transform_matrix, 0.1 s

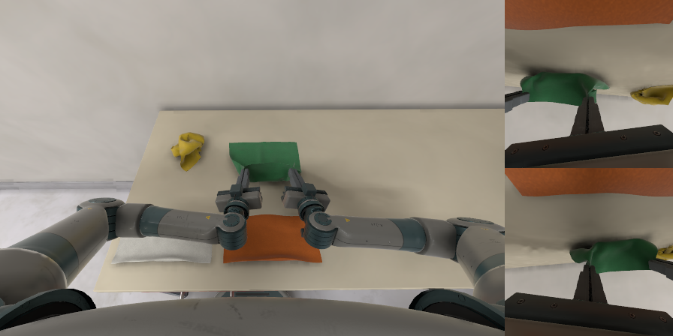R 531 -142 876, 91 9 -40, 0 97 23, 2. L 530 25 877, 92 -9 -39, 0 97 -23, 2. Base. Head 0 55. Camera 126 -1 1490, 57 0 -82, 0 -100 0
right matrix: -0.408 -0.002 0.913 0.531 0.205 0.974 0.094 -0.142 -0.890 0.226 -0.397 0.876; gripper: 0.002
left matrix: -0.401 -0.001 0.916 0.530 -0.208 0.974 -0.090 0.025 -0.892 -0.226 -0.390 0.877; gripper: 0.002
base: 0.000 0.000 0.000
head: 0.001 0.959

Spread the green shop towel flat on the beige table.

right matrix: -0.407 -0.002 0.913 0.528 0.205 0.974 0.094 -0.143 -0.890 0.225 -0.397 0.873; gripper: 0.000
left matrix: -0.409 -0.003 0.912 0.527 -0.207 0.974 -0.089 0.025 -0.889 -0.226 -0.399 0.874; gripper: 0.000
